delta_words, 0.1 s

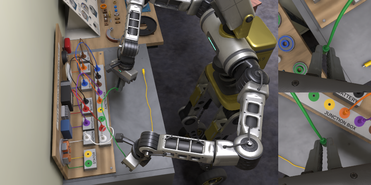R -100 1036 789, -26 95 -19, -75 -7 66, 10. L -48 1037 448, -34 94 11, 58 12 80, 10. Base. Camera 1174, -1 81 59, 100 1 0

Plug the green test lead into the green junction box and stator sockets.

R left 5 up 1 near 33 tipnear 6 cw 5 tipleft 1 close 10 L left 13 up 1 near 10 tipaway 6 ccw 6 tipleft 1 close 10
